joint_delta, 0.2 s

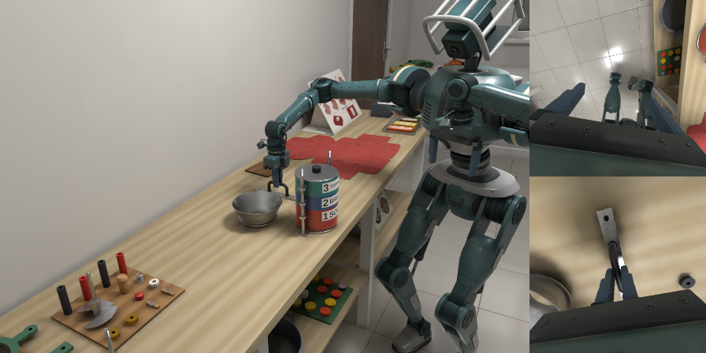R joints 87 63 -104 81 -89 74 86, 488 -422 852, 0 0 -100, -92 -38 0, 13. L joints 104 49 -80 130 -70 100 -97, 314 161 1061, 0 0 -100, 0 -100 0, 110. Torso joints 381. Base. Camera 1310 793 1526, -49 -77 -40, -83 55 -5

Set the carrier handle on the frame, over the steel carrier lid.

R500500500500500500500487 B500500500
